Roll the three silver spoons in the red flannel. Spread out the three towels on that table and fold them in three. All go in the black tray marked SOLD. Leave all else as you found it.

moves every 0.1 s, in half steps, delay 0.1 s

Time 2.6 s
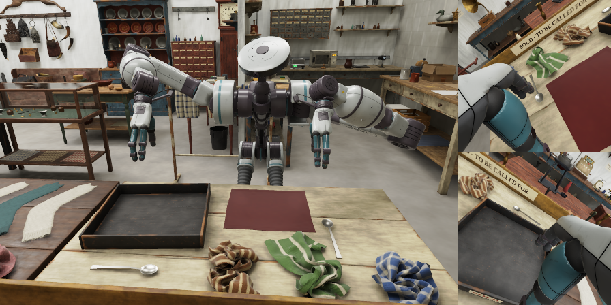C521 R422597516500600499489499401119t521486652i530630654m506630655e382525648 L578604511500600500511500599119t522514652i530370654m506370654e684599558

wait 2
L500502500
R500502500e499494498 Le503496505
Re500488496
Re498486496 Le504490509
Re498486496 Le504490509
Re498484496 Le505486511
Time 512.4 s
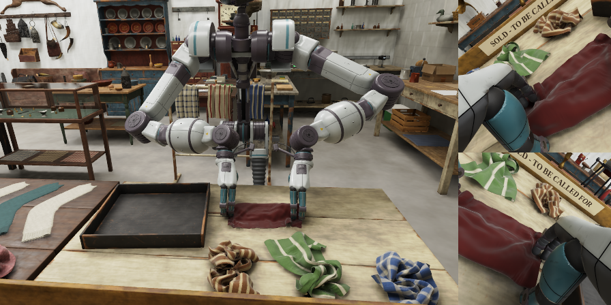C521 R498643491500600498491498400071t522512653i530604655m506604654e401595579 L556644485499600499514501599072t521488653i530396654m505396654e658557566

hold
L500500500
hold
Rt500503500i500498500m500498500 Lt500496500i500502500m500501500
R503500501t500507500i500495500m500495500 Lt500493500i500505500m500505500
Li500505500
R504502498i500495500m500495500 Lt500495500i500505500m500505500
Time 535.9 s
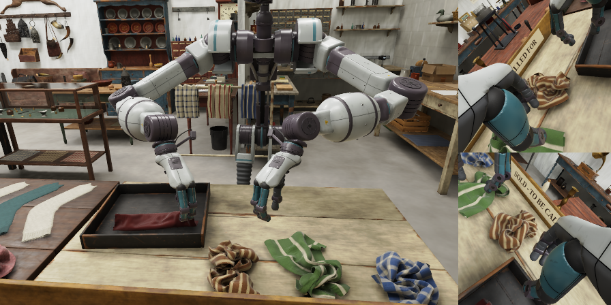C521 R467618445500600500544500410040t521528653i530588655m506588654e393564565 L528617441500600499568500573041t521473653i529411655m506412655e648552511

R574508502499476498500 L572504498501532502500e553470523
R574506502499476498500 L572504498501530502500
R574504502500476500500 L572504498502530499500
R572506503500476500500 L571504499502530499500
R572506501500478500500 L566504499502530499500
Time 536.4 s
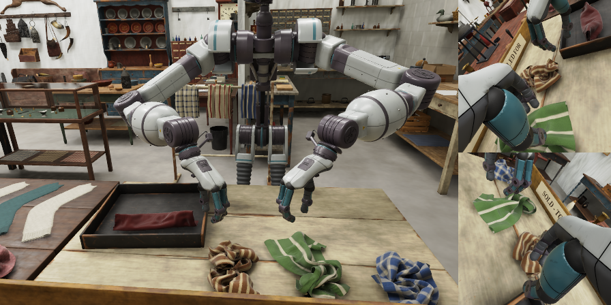C521 R488620445500600500564500423040t521528653i530588655m506588654e401568556 L548618441500600499587500550041t521473653i529411655m506412655e661546518

R570506502500478500500 L564504500502528499500
R567506501500478500500e534504466 L564504500502526499500
R565506502501478497500e533502468 L560504500502526499500
R563506503501480497500 L555504500500524500500
R559506502500482500500 L551504500500522500500
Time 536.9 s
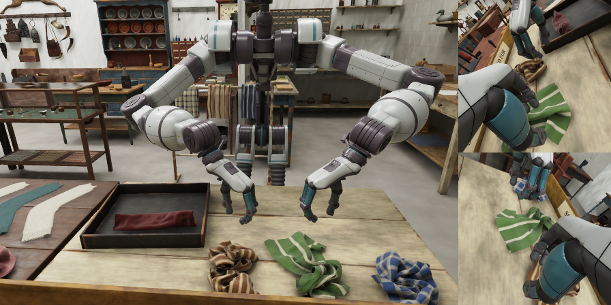C521 R506622446500600500578500438040t521528653i530588655m506588654e411571547 L565619441500600499597500526041t521473653i529411655m506412655e668545523

R556506502500482500500 L547504500502520499500
R551502500500482500500 L542502500502520499500
R545504501500484500500 L538504500502516499500e504496503
R543504501500488500500 L529504499502512499500
R537504502499490498500 L515500499
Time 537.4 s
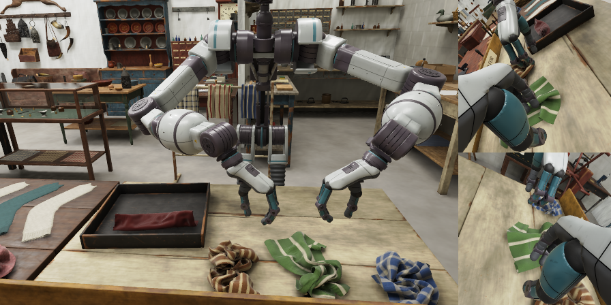C521 R520623446500600500587500451040t521528653i530588655m506588654e420572540 L577620441500600500600500509041t521473653i529411654m506412655e671546526

R530504503499490498500 L504500500500502500500
R516502501500494500500
L500500500
hold
R500500500
L498500501500502500500
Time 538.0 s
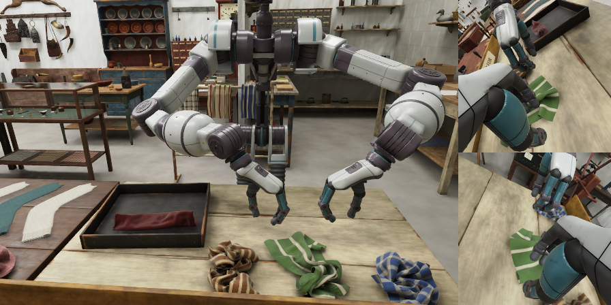C521 R526624446500600500590500456040t521528653i530588655m506588654e424573537 L578620441499600500600501507041t521473653i529411655m506412655e671546526

R500498500500498500500 L494504501502508504500
R496498502500496500500 L489512501503516507500
R496498500499494498500 L483518502503522510500
R496496500499492498500 L478518500502526513500
R496496502502490499500 L476518501504530513500
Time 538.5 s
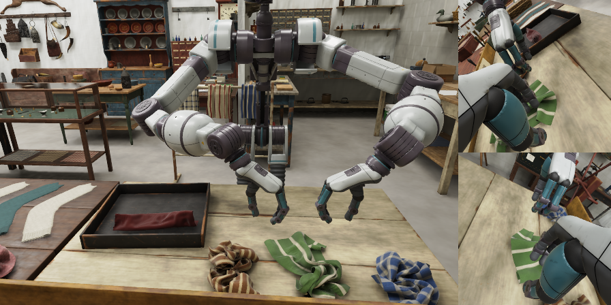C521 R525623446500600500591500458040t521528653i530588655m506588654e424573537 L576622441496600501600504499041t521473653i529411655m506412655e668549525

R495496503500490500500 L474522501505532515500
R495494503499490498500 L473524500505534515500
R495494503499490498500 L474526501504534513500e444522467
R495494503502490499500 L473522500504532513500
R494494501502490499500 L476522501504530513500
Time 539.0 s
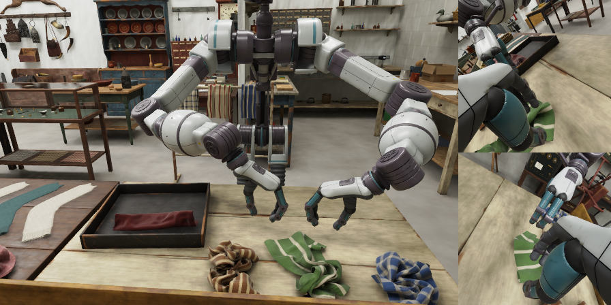C521 R524622447501600499594498467040t521528653i530588655m506588654e424572537 L568628442482598509592520467041t521473653i529411655m506412655e655557518

R496494500499490498500 L479526502503526512500
R496496502499490498500 L482524500502522508500
R495496503500492500500 L487522500501516506500
R496496502500492500500 L491520500502510504500
R497498504500492500500 L498522501
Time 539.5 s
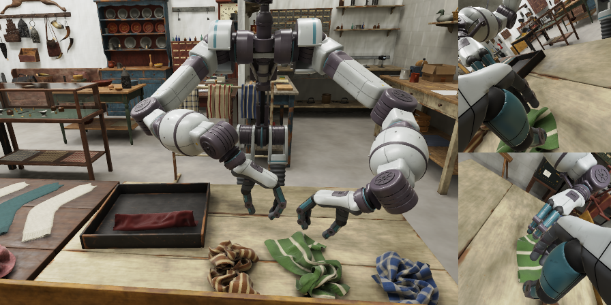C521 R523621447502600499597498476040t521528653i530588655m506588654e424572536 L562634442474595516580531448041t521473653i529411654m506412655e641562512

R499498503500494500500 L500520500
R498498501 L500522500
R498498501500498500500 L500522500
L501520502
L500516500
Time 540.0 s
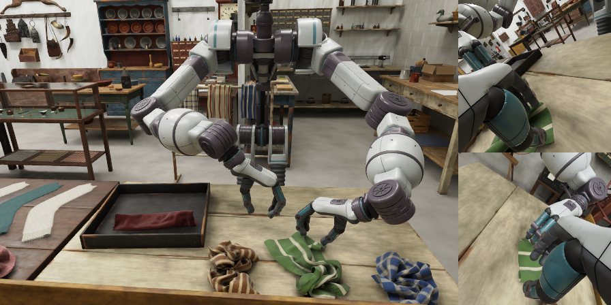C521 R522620448502600499598498480040t521528653i530588655m506588654e424571536 L562640442474595517579531447041t521473653i529411655m506412655e636565511

L500512500
L500508500e498496496
hold
L500504500
hold
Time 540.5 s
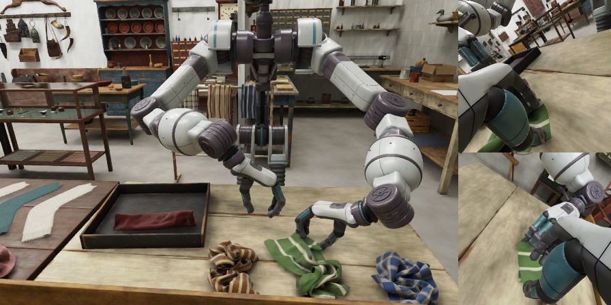C521 R522620448502600499598498481040t521528653i530588655m506588654e424571536 L562642442474595517579531447041t521472653i529411655m506412655e636565511

hold
R504500498 L505504502500496500500
R508500498500498500500e502494495 L512504506500494500500
R511500499 L517504507500490500500
R511498499500498500500 L521502506501488502500
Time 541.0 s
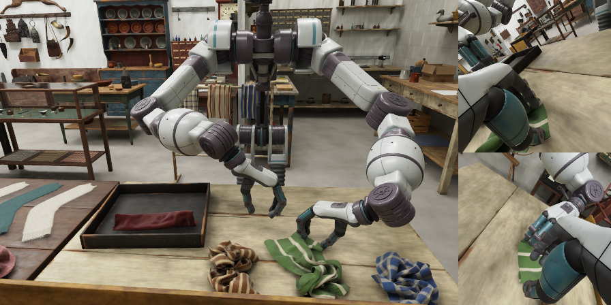C521 R523620448502600499598497481040t521528653i530588655m506588654e424571536 L563642443474595516581530449039t521471653i529411654m506412655e638565512

R513500500 L522502505501488502500
R515500499500498500500 L523502507501486502500t501503501
R515500499 L523502507500486500500
R515498499500498500500 L526502507500486500500t502504501
R517500498500496500500 L525504506501486502500
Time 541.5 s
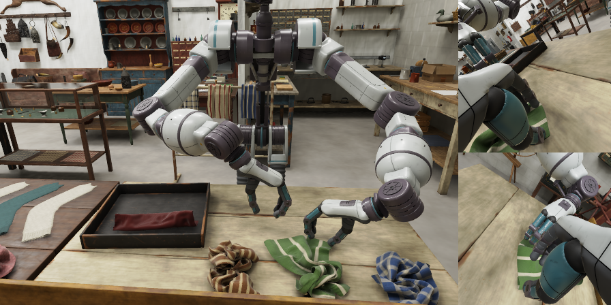C521 R527620448502600499598497483040t521528653i530588655m506588654e426571534 L569642444473595513586530459039t521470653i529411655m506412655e647566517

R517500498 L525504506501486502500
R517500498500498500500 L527504505500488500500t501505500
R517500498500498500500 L528504507500488500500
R518500500500498500500 L531504505500486500500e536492523
R518500500500496500500 L536504505499486498500t501505501
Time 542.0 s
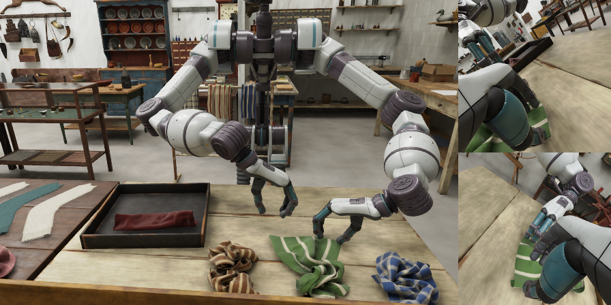C521 R531620447503600500599497485040t521528653i530588655m506588654e430571532 L576642445471595510590530470039t522471653i529411655m506412655e656566524

R517500498 L538504504499488498500
R515500499500498500500 L538504506499488498500
R515500499500498500500 L538506506501486497500
R513500500500498500500 L538506504500486496500t500505501
R513500498500498500500 L533506504498488496500
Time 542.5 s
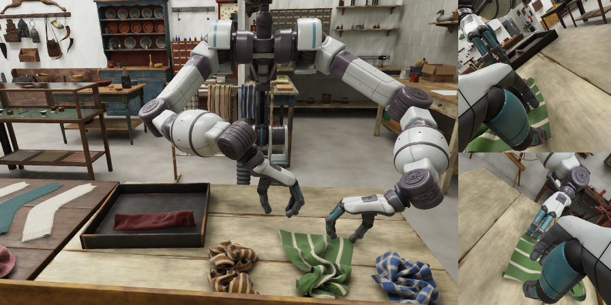C521 R535620447503600500599497488040t521528653i530588655m506588654e433571530 L585642446473596506594528480040t522471653i529411655m506412655e665564530

R511500499 L532504502499490498500t500506501
R511500499500498500500 L529504504501492497500
R508502498 L525506501501492497500
L516506501e511492508
R503502501 L512506501500498500500
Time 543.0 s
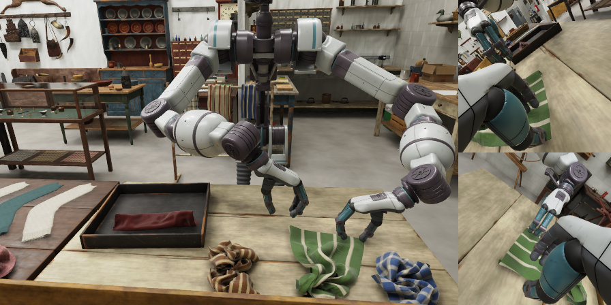C521 R538620447503600500599497489040t521528653i530588655m506588654e435572529 L593643447476597503596524489040t521472653i529411654m506412655e671562535

R502500499 L507506501500498500500
R502500499
hold
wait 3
R504504505 L508506503500502500500
R509508509 L513506505499502498500
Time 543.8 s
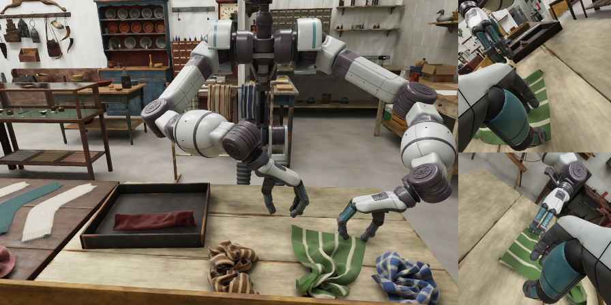C521 R538620447503600500599497489040t521528653i530588655m506588654e435572529 L594643447476597503597524490041t521472653i529411655m506412655e672561535

R513510514500502500500 L520506508500502496500
R514510515 L522506509500502496500
R515514517500502500500 L526506507500504496500t501505500
R516516519500502500500 L527506509500504496500
R519516522500502500500e498506505 L525506510499504494500
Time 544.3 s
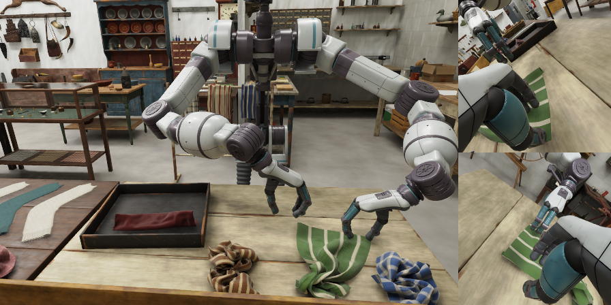C521 R541622451502600500599497488040t521528653i530588655m506588654e435574530 L598643448479598502597521488041t521473653i529411654m506412655e674559537

R518516523500502500500 L522506509499504494500
R517514521500502500500 L520506508499502494500
R517516521500502500500 L515506508501500493500t501502501
R516514519500502500500 L512506506501500493500
R516514519 L509506505500500491500
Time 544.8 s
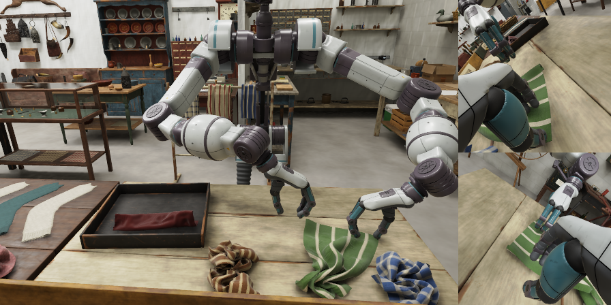C521 R546627457502600499599498486040t521528653i530588655m506588654e435576532 L604643451486599502598514485043t521474653i529411654m506412655e677557538

R514512515500502500500 L506508504499500489500t501502500
R511510513 L506508504498500492500t500502500
R508508507 L504506503499500494500
R504506505 L504506503499500494500t500502501
R504502503
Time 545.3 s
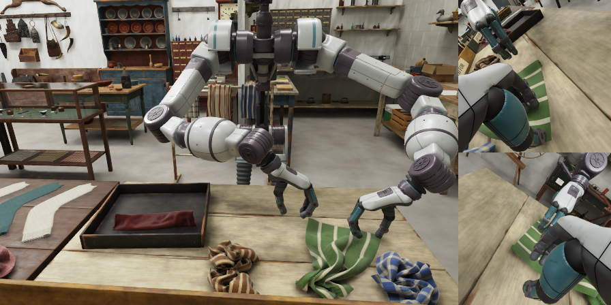C521 R549630461502600499599498485040t521528653i530588655m506588654e436578533 L606644452494600501599506484041t521473653i529411655m506412655e678555538

Lt501502501
hold
Lt501502500
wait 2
L501504502501510502500e493498490
L503504505502520504500
